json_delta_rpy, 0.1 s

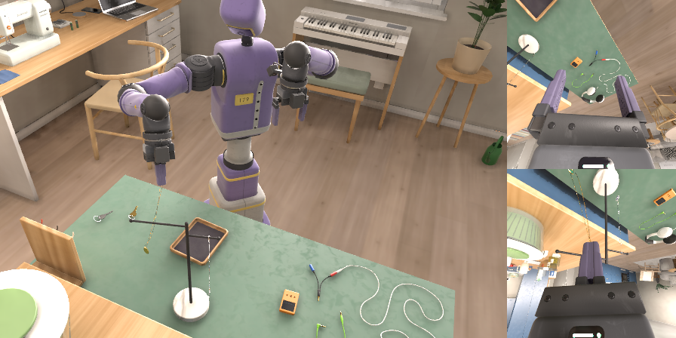R 411 -372 1139, 41 -8 -91, -2 99 -10, 0. L 378 -16 1235, 0 0 -100, 0 100 0, 68. Camera 1201 -491 1819, -70 33 -63, 38 92 6

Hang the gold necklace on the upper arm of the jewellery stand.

{"right": {"position": {"x": 4.2, "y": -16.9, "z": 0.2}, "rotation": {"roll": 0.3, "pitch": -1.8, "yaw": -3.5}}}
